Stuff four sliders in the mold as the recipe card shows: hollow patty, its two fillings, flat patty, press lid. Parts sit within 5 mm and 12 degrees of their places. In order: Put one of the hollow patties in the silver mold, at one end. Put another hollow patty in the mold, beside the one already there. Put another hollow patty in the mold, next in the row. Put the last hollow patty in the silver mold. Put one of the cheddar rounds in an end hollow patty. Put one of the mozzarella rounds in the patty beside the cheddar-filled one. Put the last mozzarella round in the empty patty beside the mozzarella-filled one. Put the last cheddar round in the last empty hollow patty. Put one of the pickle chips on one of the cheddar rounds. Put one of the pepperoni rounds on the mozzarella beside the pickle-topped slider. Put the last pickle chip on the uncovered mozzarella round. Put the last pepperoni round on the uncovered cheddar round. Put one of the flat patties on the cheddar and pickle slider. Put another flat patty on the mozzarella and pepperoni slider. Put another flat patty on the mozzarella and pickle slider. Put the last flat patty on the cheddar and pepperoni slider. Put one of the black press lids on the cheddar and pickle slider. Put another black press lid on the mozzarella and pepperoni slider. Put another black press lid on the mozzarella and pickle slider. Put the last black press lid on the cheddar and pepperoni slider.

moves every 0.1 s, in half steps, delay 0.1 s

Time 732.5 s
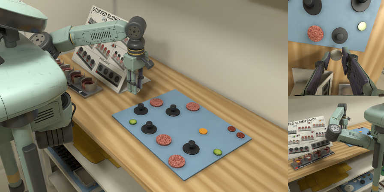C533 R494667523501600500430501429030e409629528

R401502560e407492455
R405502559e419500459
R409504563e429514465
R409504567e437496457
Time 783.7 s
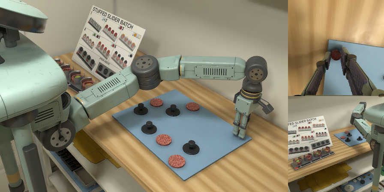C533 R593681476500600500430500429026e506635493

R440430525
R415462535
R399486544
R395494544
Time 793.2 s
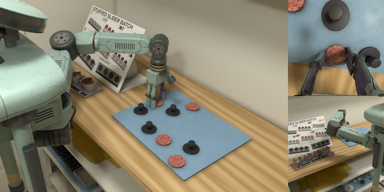C533 R518685526500600500430500429055e428629531

R500500500500500500495
hold
hold
hold
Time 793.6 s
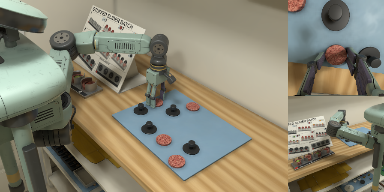C533 R518685526500600500430500429054e428629531

R500482500
R498460500
R484432500
R464420501
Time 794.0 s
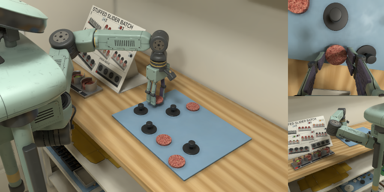C533 R518680527500600500430500429054e428627530

R432432505
R406460505
R392484506
R390494508
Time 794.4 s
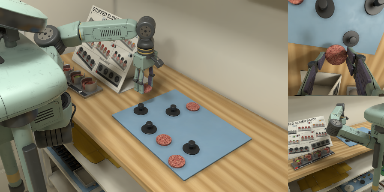C533 R503668527501600500430501429054e416623527

R390498514
R388498520
R392500530
R395500540
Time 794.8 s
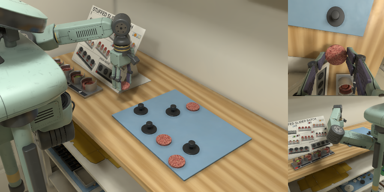C533 R480667531501600500430501429054e395626521

R401502550e425524461
R401502558e433518459
R405502563e445494453
R411502569e457492459
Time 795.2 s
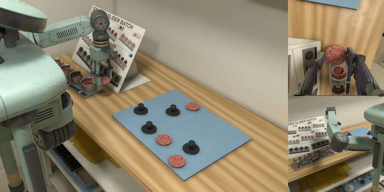C533 R460667541501600500430500429054e379631513

R413502573e468502470
R417502575
R421502577e484498482
R419504579e490484480
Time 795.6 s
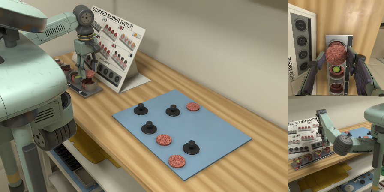C533 R443667556501600499430500429054e372632507

R417502579e494490488
R419502577e498504500
R421504579
R421504579
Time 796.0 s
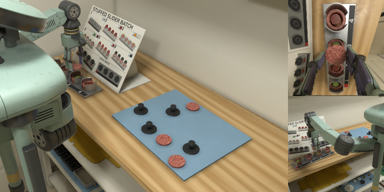C533 R426668572501600499430500429054e371631505

R421504579
R419504581
R421508579
R425512573
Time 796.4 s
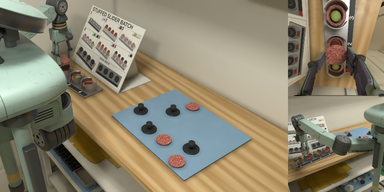C533 R409669588501600499430500429054e374633509

R443516557
R467516537
R486510516
R498504506
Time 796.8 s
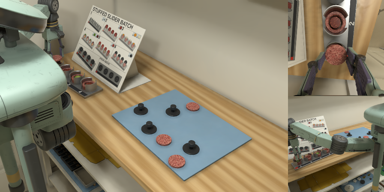C533 R399672598501600499430500429054e379635514

hold
hold
hold
R500500500
R500502500
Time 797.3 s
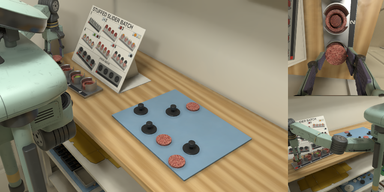C533 R399672599500600500430500429054e379635514

R500508500
R500516500
R500518500
R500514500
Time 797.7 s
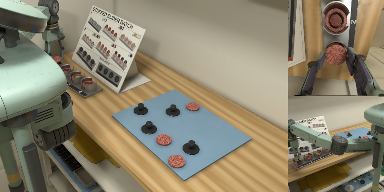C533 R399674599500600500430500429054e378636514

R500508500
R500504500500500500518
hold
hold
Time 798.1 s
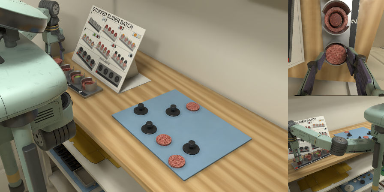C533 R399676599500600500430500429057e378637514

hold
hold
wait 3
R506486496
R514472486
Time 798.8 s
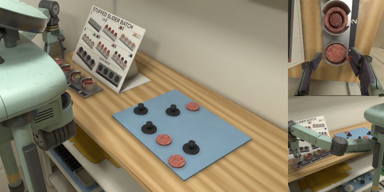C533 R399676599500600500430500429072e378637514

R537468459
R561478435
R577488419
R581496415
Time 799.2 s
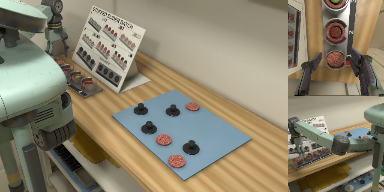C533 R406670591500600500430500429072e375634510

R581500415
R581498415
R583498413
R583498413
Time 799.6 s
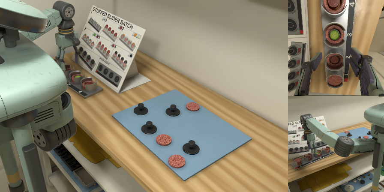C533 R422670574499600501430500429072e369633504

R581500415
R581498415
R583498417e512478502
R587500419
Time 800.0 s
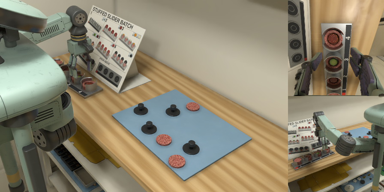C533 R438669556499600501430500429072e369630503

R591500425
R597500429
R599500438e551502549
R601502446e563504557
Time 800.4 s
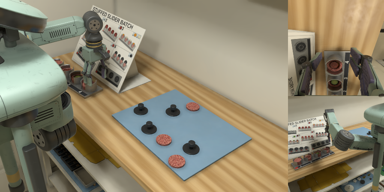C533 R457669540499600501430500429072e375625506

R605502454500500498500e575492553
R609502460e587494555
R614502468e597508561
R614504476e603504552
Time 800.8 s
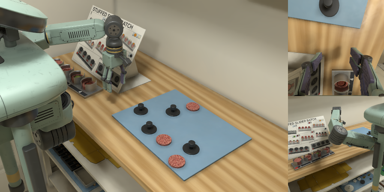C533 R478670530499600501430500429072e391624517

R616504480
R616504484
R618504488
R618504488e614512524
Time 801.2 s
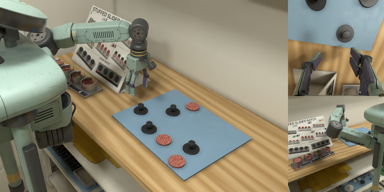C533 R502670526499600500430500429072e413623526

R614504488e614524520
R616504488e616520510
R616504490
R614504490
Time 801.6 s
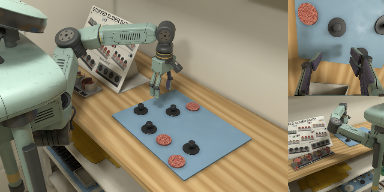C533 R526671523499600500430499429072e438626530

R616510488
R608516490
R582518493
R552516497
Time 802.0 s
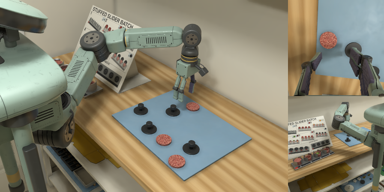C533 R549673520499600500430499429072e461627526

R522510502
hold
hold
hold
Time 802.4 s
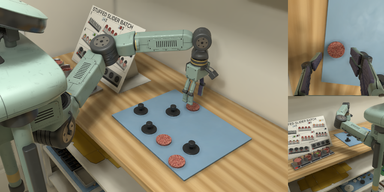C533 R556675520500600500430500429072e467629524

R500516500
R500530500
R500540500
R500536500
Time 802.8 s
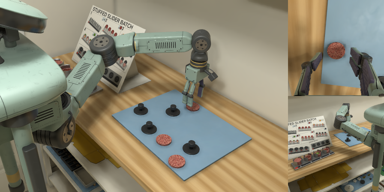C533 R556678520500600501430501429072e466630525

R500528502
R498520502
R498512500
hold
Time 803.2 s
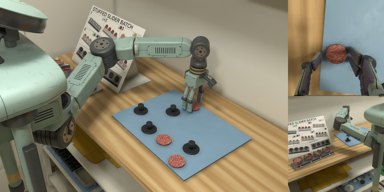C533 R556684520500600501430501429072e466633526

R500502500
R500502500500500500481
hold
hold
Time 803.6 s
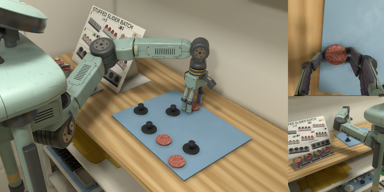C533 R556685520500600501430500429072e466633526

hold
hold
hold
hold
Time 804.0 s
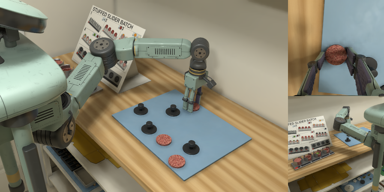C533 R556685520500600501430500429054e466633526

hold
R500482500
R498460500
R484432502
R462418505
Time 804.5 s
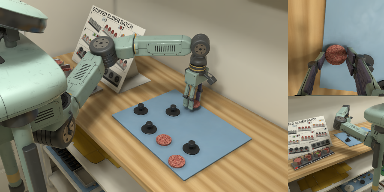C533 R555680520500600500430500429054e466632525

R430432511
R404462513
R388488516
R386494516
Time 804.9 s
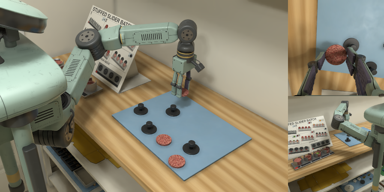C533 R540669522501600501430501429054e454625527

R386498516
R386498516
R386498516
R386498516
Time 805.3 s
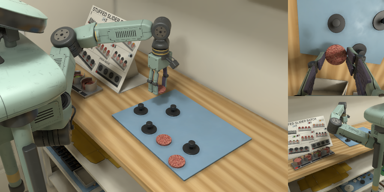C533 R517668526501600501430502429054e431625529

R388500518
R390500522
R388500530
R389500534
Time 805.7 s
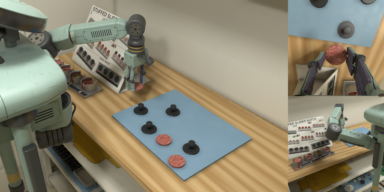C533 R494667530501600501430501429054e409627527

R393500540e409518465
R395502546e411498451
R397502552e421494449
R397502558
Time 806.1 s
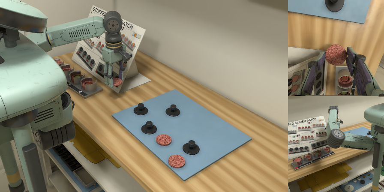C533 R472667538501600501430501429054e389631520

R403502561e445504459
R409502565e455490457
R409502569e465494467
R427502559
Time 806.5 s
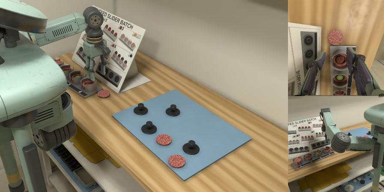C533 R452668551500600500430501429053e377631510

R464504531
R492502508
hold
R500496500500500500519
